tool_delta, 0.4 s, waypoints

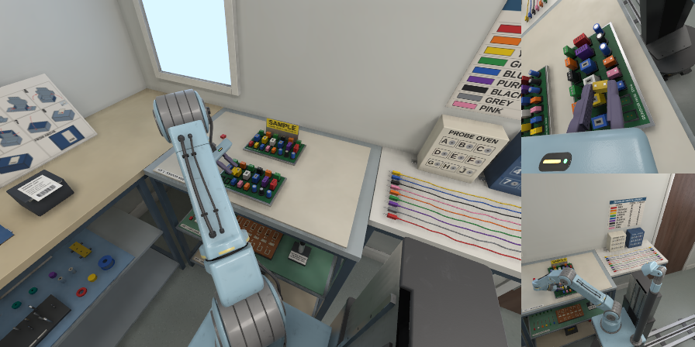R -109 546 605, 75 53 -40, -58 22 -79, 21. Base. Head -63 43. Camera 626, 0 68 73, 100 0 0

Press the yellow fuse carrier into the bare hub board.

R477524494505506468479
